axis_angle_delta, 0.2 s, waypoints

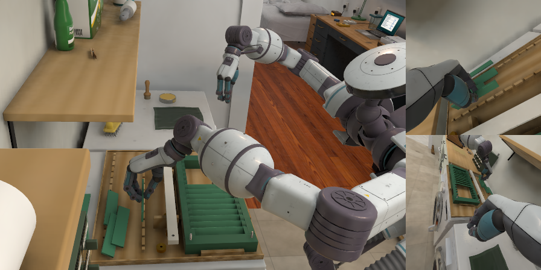R 550 -400 189, 0 0 -100, 57 82 0, 0, tips 22 51 153, 33 64 154, 9 63 154. L 876 102 99, 8 1 -100, -100 2 -8, 0, tips 22 -48 153, 30 -69 154, 5 -69 154. Base. Camera 873 1059 825, -14 -87 -48, -99 13 7

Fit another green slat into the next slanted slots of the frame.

right position: 0.0 0.0 0.0; gripper: 0.0; thumb: 0.0 0.1 -0.1; index: 0.0 -0.1 0.0; middle: 0.0 -0.1 0.0
left position: -1.7 -1.3 1.9; rotation: 0.28 0.28 -0.92 7.1; gripper: 0.0; thumb: 0.3 -2.1 -0.9; index: -0.1 1.5 -0.6; middle: 0.1 0.8 -0.4
base: 0.0 0.0 0.0
